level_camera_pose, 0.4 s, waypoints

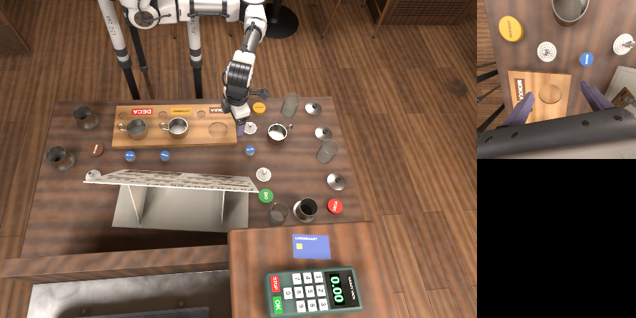R 51 872 580, 0 100 0, 37 0 -93, 90. Base. Camera 973, 7 89 45, 100 -7 0
R513718395500600500537500407090 B500500500

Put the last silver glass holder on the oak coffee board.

R550719395501600500527499404090
